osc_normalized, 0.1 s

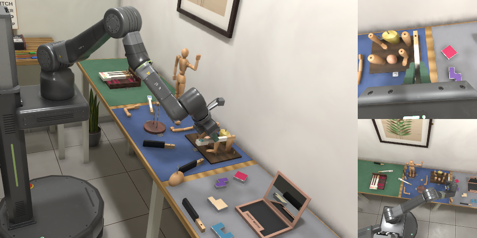R 528 -574 128, 60 1 -80, -1 -100 -3, 11. Base. Camera -211 -1418 799, 49 73 -48, 86 -49 13

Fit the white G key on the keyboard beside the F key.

[-0.021, 0.122, 0.080, 0.008, 0.023, -0.092, 1.00, 0.000, 0.000, 0.000]
